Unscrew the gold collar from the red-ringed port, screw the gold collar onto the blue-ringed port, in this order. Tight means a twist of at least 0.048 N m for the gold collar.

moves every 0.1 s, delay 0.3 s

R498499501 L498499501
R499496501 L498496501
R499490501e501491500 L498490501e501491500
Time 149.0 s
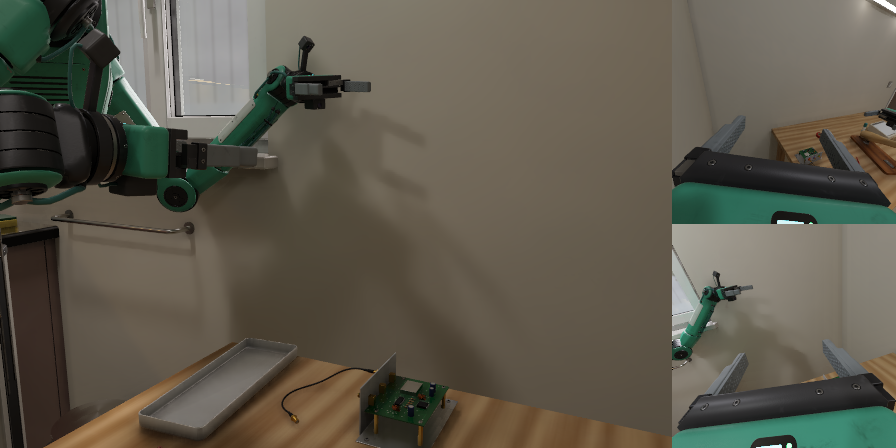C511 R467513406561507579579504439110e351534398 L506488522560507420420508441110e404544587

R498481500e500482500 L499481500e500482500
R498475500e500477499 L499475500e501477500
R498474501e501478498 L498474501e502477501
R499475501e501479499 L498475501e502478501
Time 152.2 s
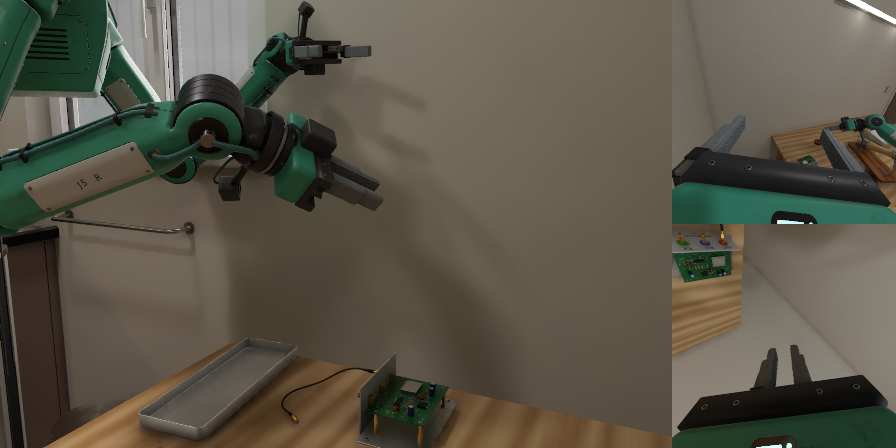C511 R515529414584544532485462591020e380531399 L506470522560507420420507441110e404526587

R505527509454483497500e514495485
R502527510455482498500e515495485
R499528510456481500500e517493482
R497528510456480503500e520492481
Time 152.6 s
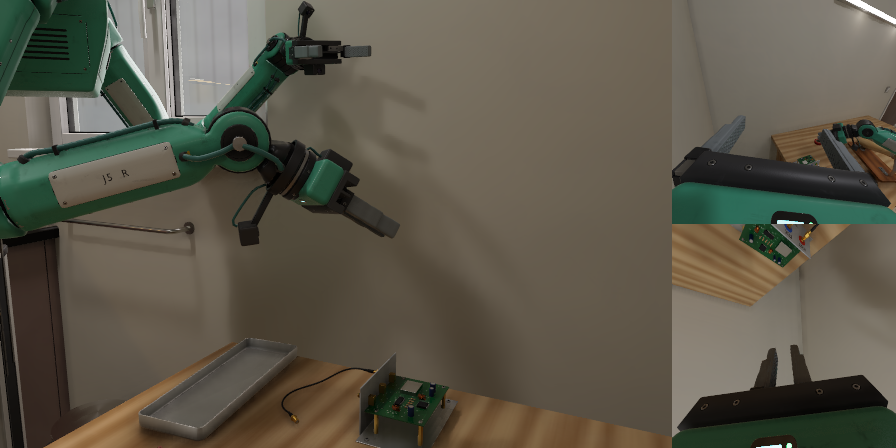C511 R519541418582554517463530588020e384528392 L506470522560507420420507441110e404526587

R495528510456478505500e524490480
R493529511457477506500
R491529512459476508500
R489529512460475510500
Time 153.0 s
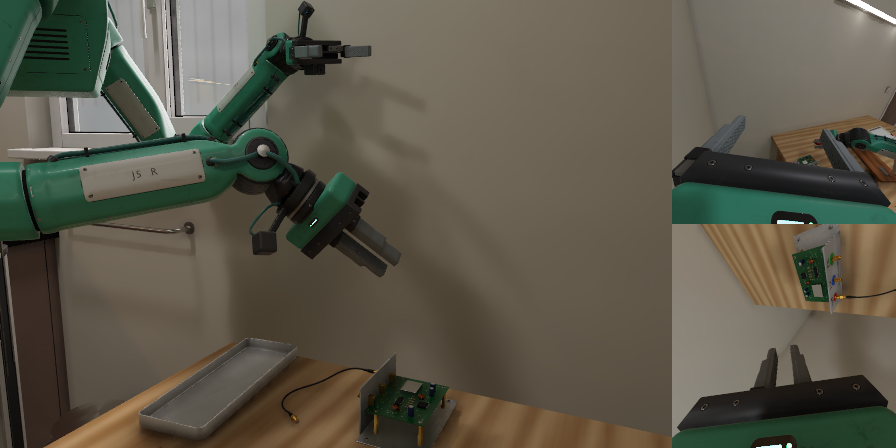C511 R519554423577563502441571538020e392525384 L506470522560507420420508441110e404526587

R487529512461474512500
R484530512462473514500
R482530512463472516500
R481529512465472517500
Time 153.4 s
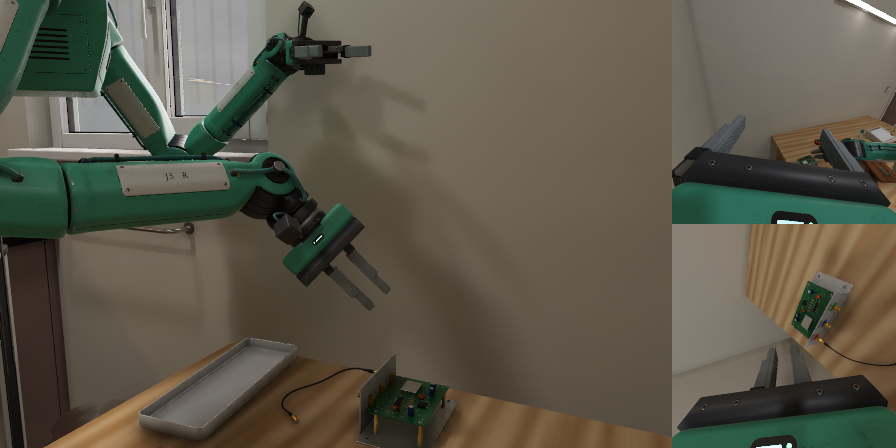C511 R515567428570571488430564469020e406519376 L506470522560507420420507441110e404526587

R482524511472476516500
R485519509479481513500
R488513506486486510500
R491508504491491507500
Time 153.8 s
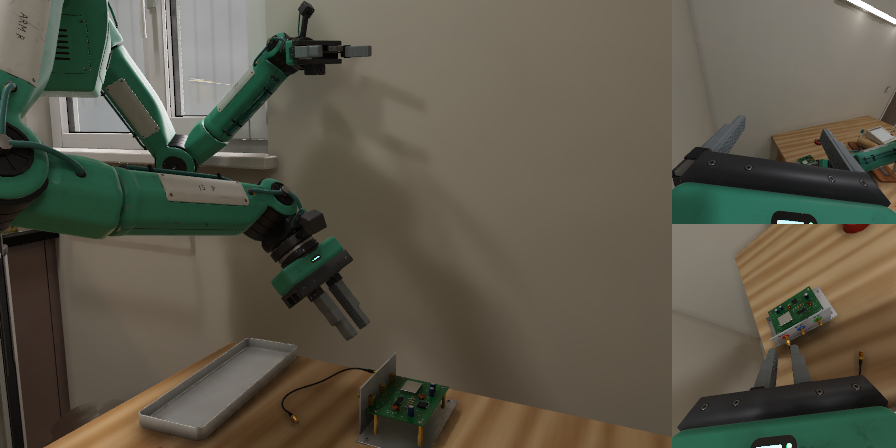C511 R507581434558577475445515418020e420517375 L506470522560507420420507441110e404526587

R495504503495495504500
hold
hold
hold
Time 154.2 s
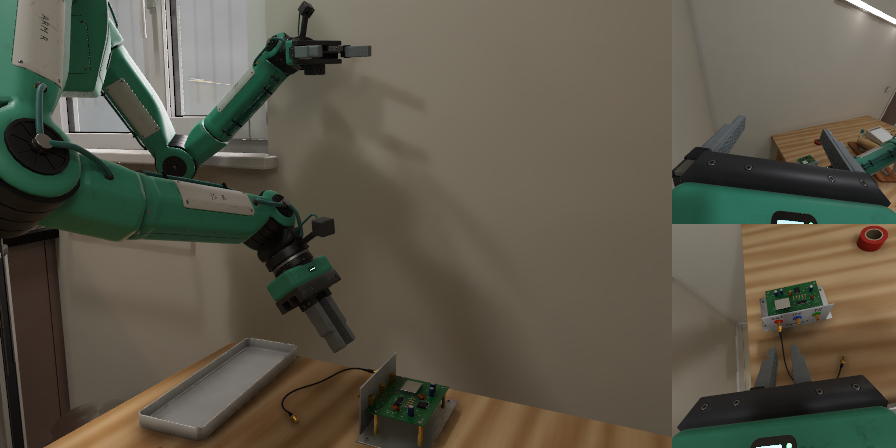C511 R505584435555579472455500411020e424517376 L506470522560507420420507441110e404526587

hold
R498499501
R497498501
hold
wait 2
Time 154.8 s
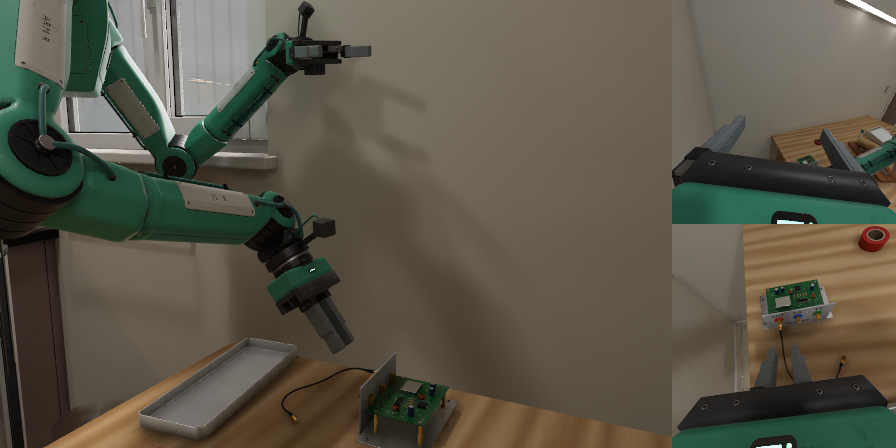C511 R505584435555579472454500411020e424517376 L506470522560507420420507441110e404526587

R505501498
R511504496
R516507494
R517509493e505504506
R516511493
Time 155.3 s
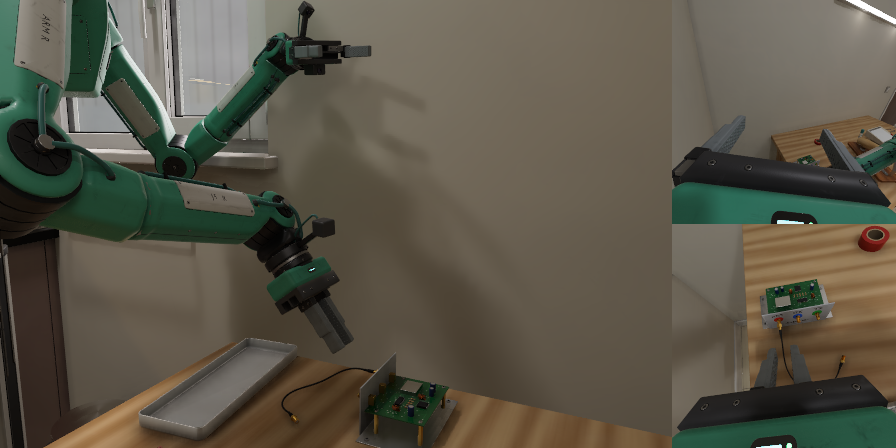C511 R507585434555579472454500411020e425517377 L506470522560507420420507441110e404526587

R513511494
R510508496
R506507497
R503504498
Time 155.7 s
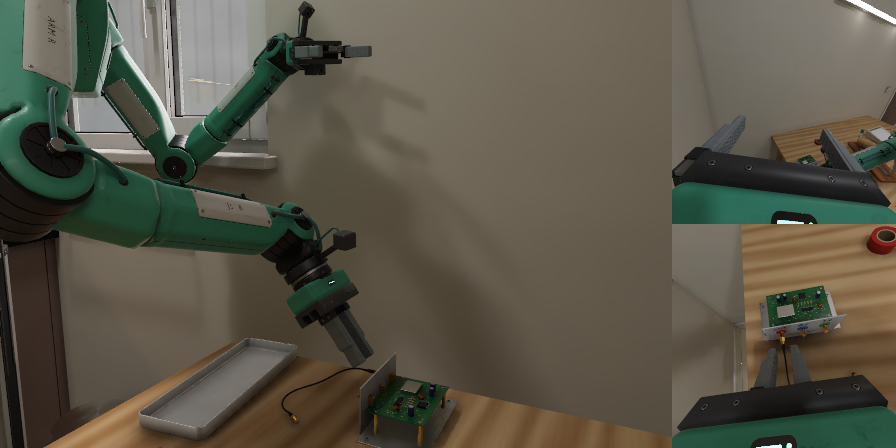C511 R514590431555579472454500411020e427518379 L506470522560507420420507441110e404526587

R501502499
hold
hold
R499499501500500500480
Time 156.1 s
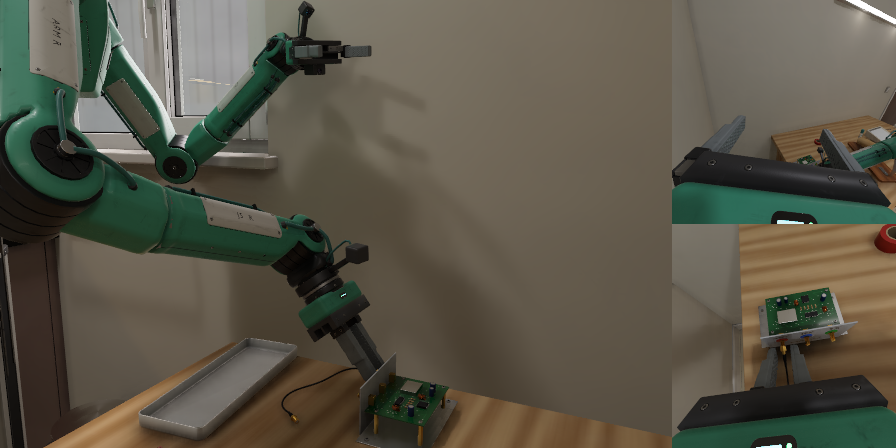C511 R516593430555579472454500411020e428519380 L506470522560507420420507441110e404526587

hold
hold
hold
hold
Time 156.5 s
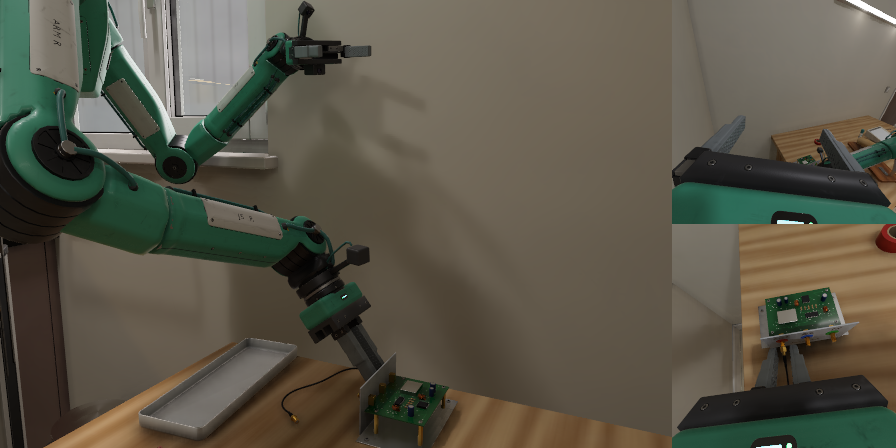C511 R516593430555579472454500411008e428519380 L506470522560507420420507441110e404526587

hold
R499498500498500501500
R499498500495500502500
R499498500491499504500
R499498500488499506500
R499498500485500507500
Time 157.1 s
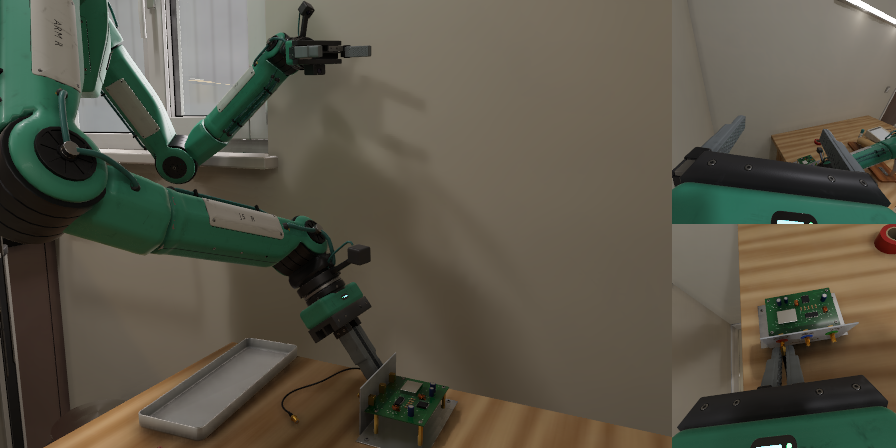C511 R516593430553579469454496411007e429519381 L506470522560507420420507441110e404526587

R499498500484500507500
R499498500486500506500
R499497500488499505500
R499497500491499504500
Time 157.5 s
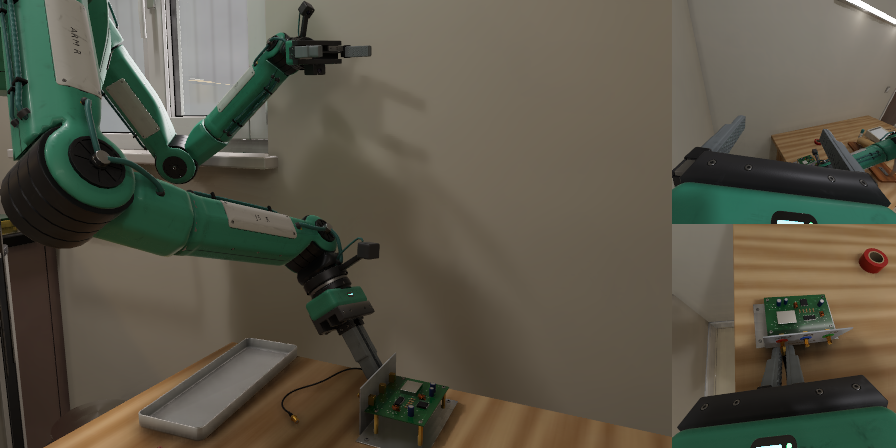C511 R516593430545576453456474414007e435522387 L506470522560507420420507441110e404526587

R499497500494500503500
hold
hold
hold
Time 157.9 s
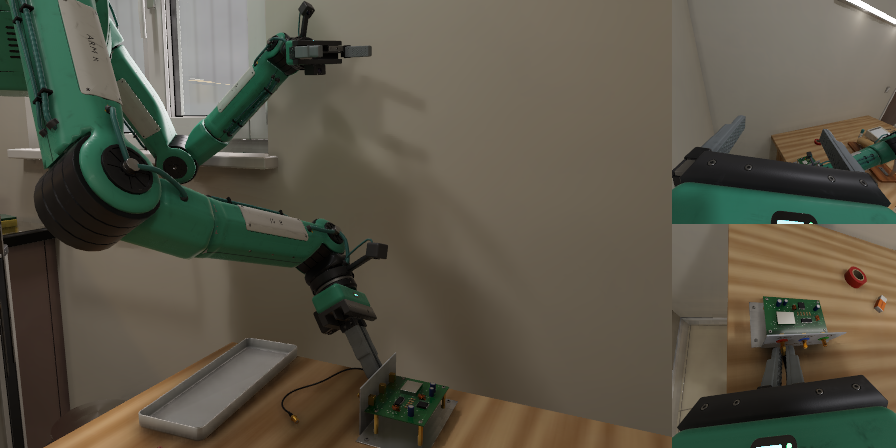C511 R516593429540572444458460418007e438524392 L506470522560507420420507441110e404526587

hold
R499497500500500499510
R499497501500500499506
R498499501
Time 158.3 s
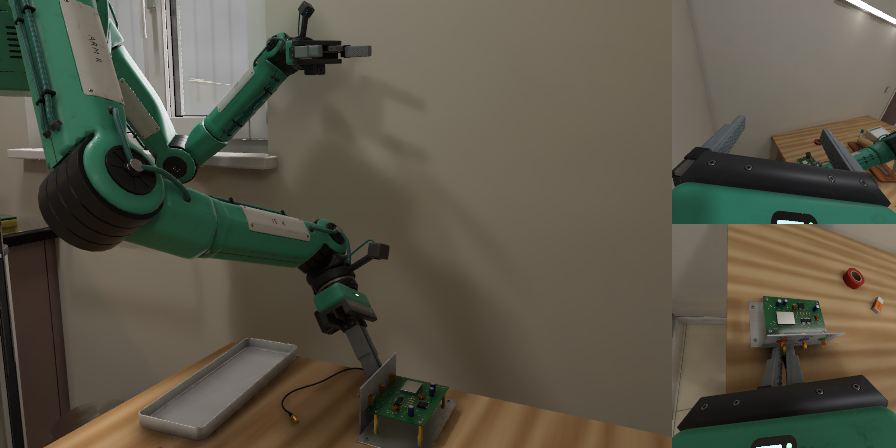C511 R516593429540572444459459419007e438524392 L506470522560507420420507441110e404526587

hold
R499500499
R499499496502500499500
R498502494503500498500
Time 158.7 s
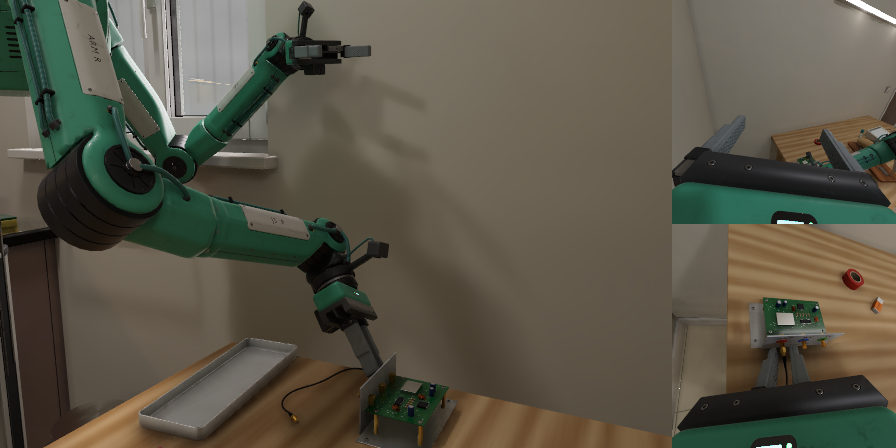C511 R516593429540572444458460419017e438523392 L506470522560507420420507441110e404526587

R497507494503500498500
R498509497503500499500
R501507503503500499500
R503501507503500498500
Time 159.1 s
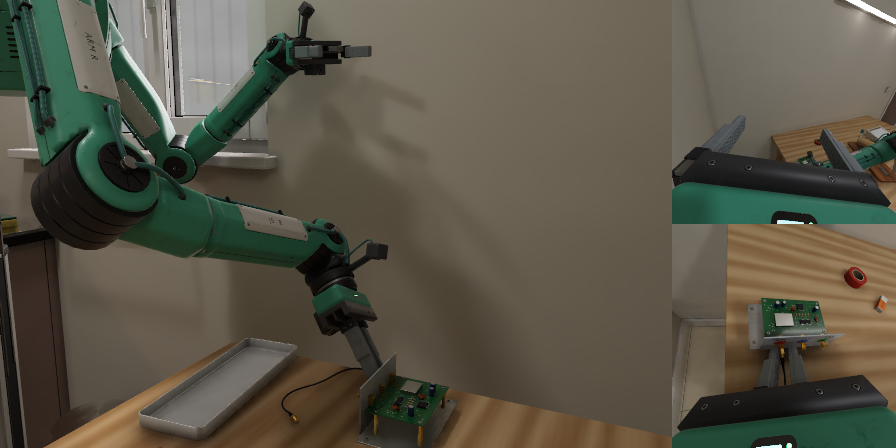C511 R516594428542573446458463417014e437523390 L506470523560507420420507441110e404526587

R502494508503500498500
R502488507504500498500
R501486506504500498500
R500488503504500498500
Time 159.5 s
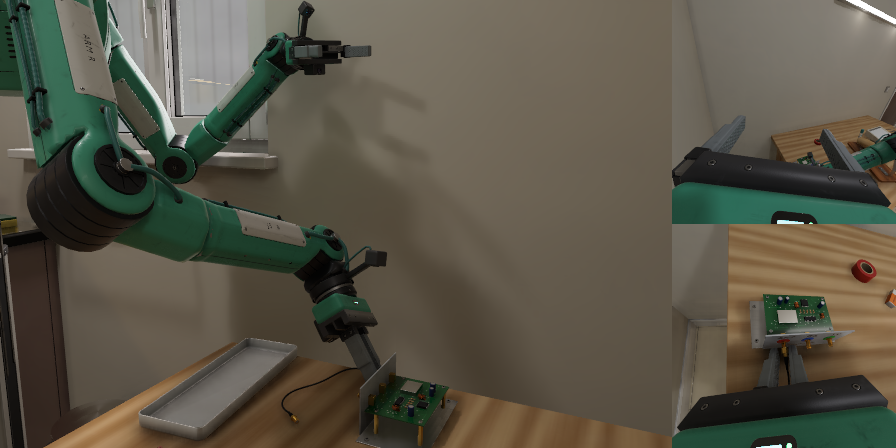C511 R517595429544575449457468416014e437523390 L506470522559507420420508441110e404526587

R497493497504500498500 L498499501
R495499492503500498500
R495505493503500498500
R496510495503500498500
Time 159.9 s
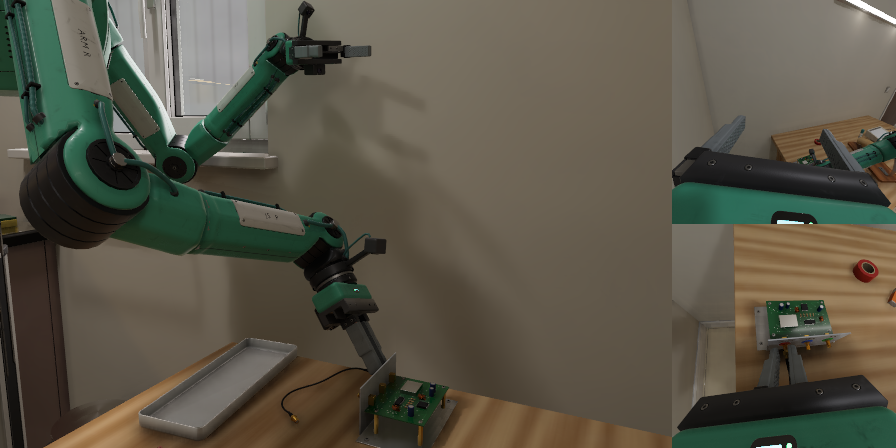C511 R517591430545576454456474414013e436521387 L506470523560507420420507441110e404526587

R496512496503500499500
R498509499503500499500 L498499500
R501505505503500499500
R503498508503500498500
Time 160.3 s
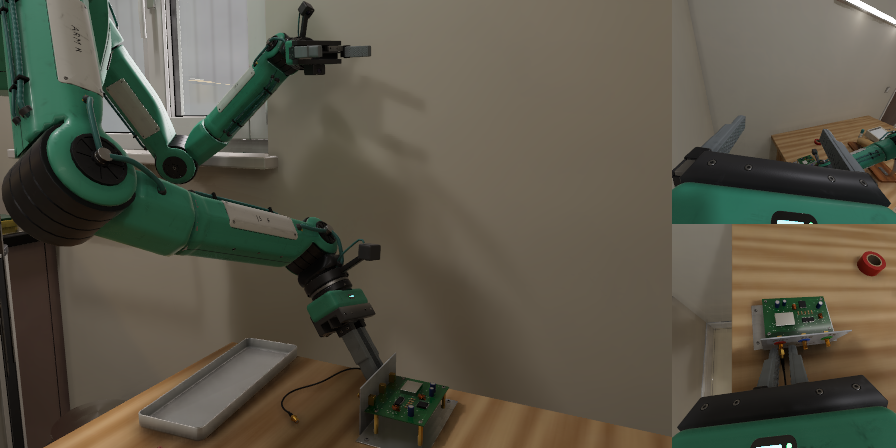C511 R517594428548577458456480413015e433521385 L506470522560507420420507441110e404526587

R503492508503500498500
R501488505503500498500 L499499502
R501486504503500498500
R499488501504500498500
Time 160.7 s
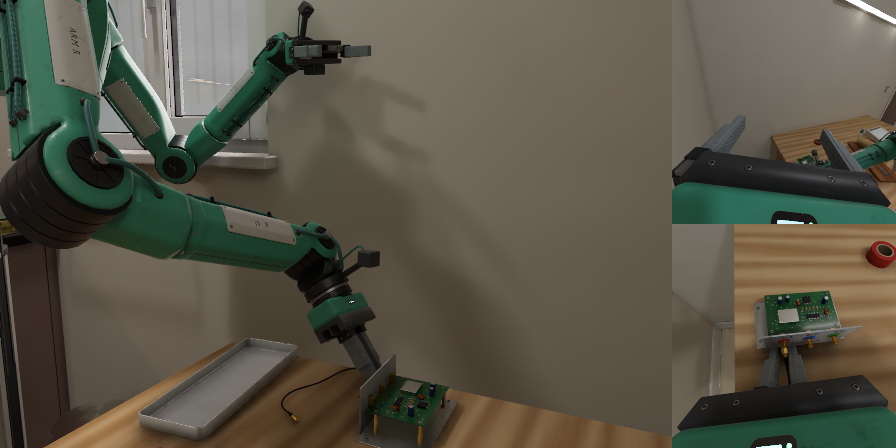C511 R517595430549578461455485412015e433521385 L506470522559507420420508441110e404526587

R496493495504500498500 L498499501
R495500493503500498500
R496507494503500498500 L498499500
R497510496503500498500
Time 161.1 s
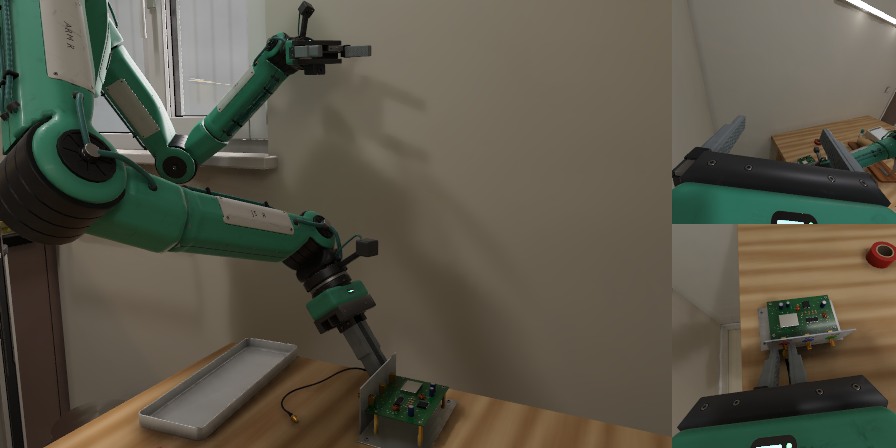C511 R517591430551579465455491411013e432519381 L506470522560507420420507441110e404526587

R498512497503500499500
R499510501503500499500
R502504506503500498500
R503497507503500498500
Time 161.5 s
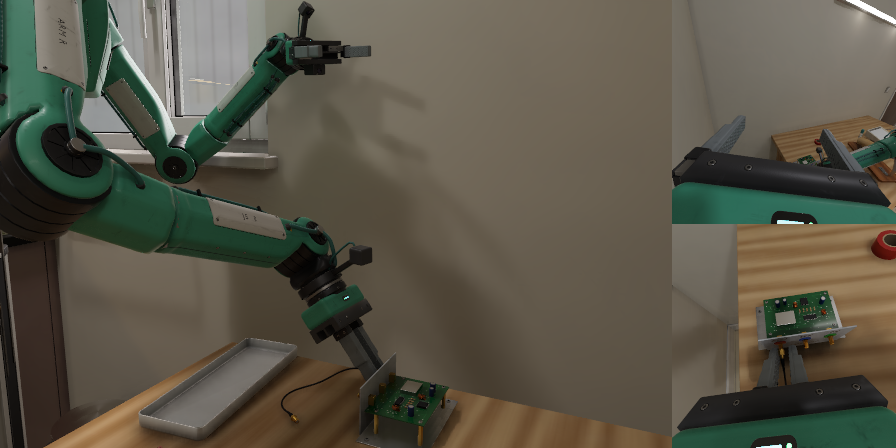C511 R517595429554579470455497411014e430518380 L506470523560507420420507441110e404526587

R502490506503500499500
R500487504503500499500e497499497
R499486502503500498500
R499488502503500498500 L498499501
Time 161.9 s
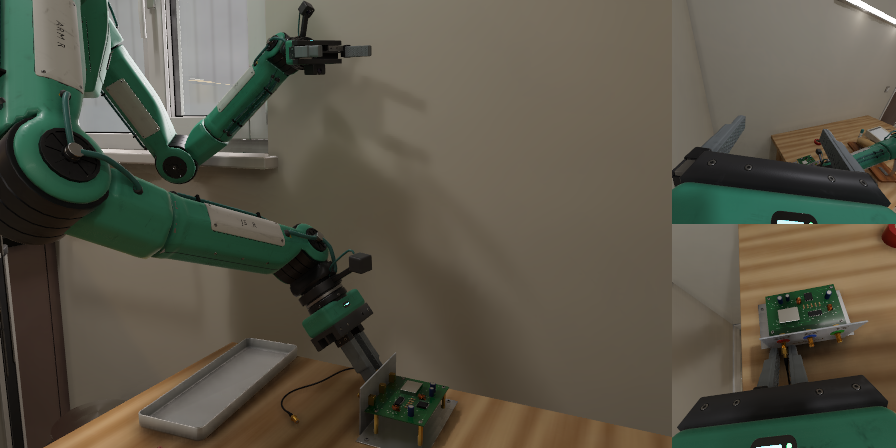C511 R518595430555579473455502411014e429519380 L506470522559507420420507441110e404526587

R500492502
R500496502
hold
L499499501
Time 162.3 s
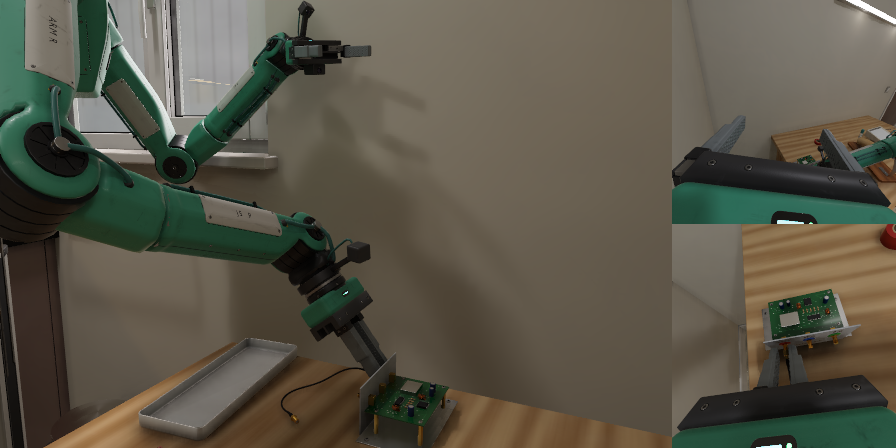C511 R518591430556579476454506411014e428518378 L506470522560507420420508441110e404526587

R498499500501500499500
R496501495503500498500
R495504494504499497500
R496507496505499497500
R498510499504500498500
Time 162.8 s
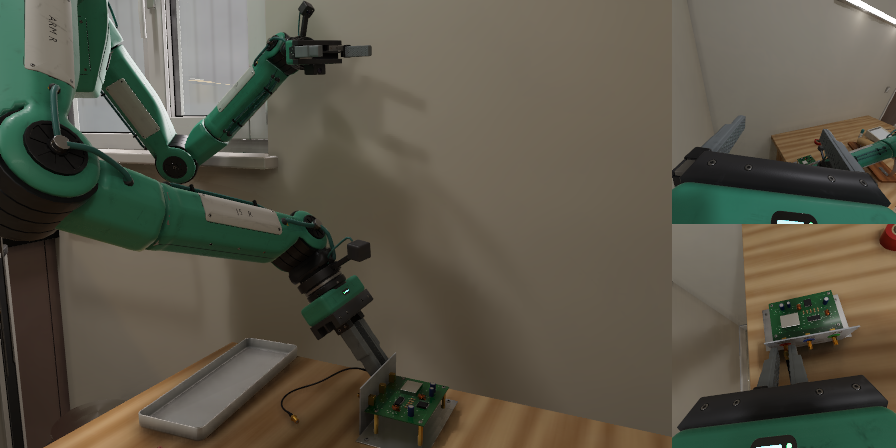C511 R517591430557579477454507411013e427517377 L506470522560507420420507441110e404526587

R499513500504501499500 L498499501
R500509503504500498500
R502502507504500498500
R503495508504500498500
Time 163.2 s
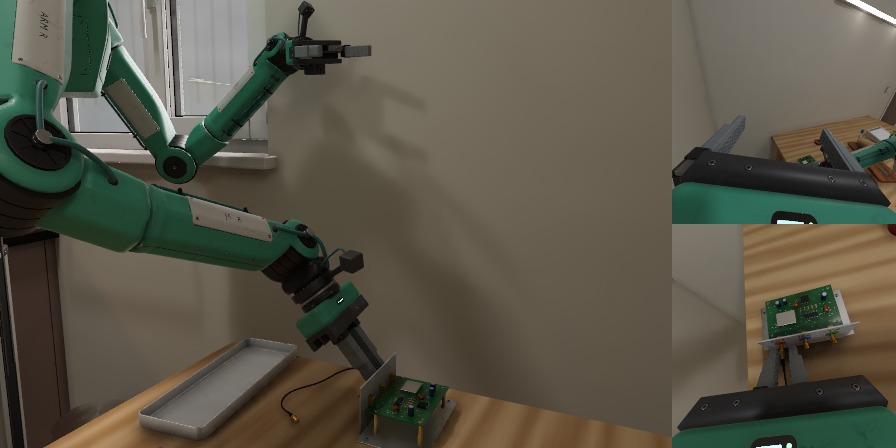C511 R517595429560578483455515412014e424517376 L506470522560507420420507441110e404526587

R502489505505500498500
R500486501505500497500 L498499501
R499485500504500497500
R498488498504500497500
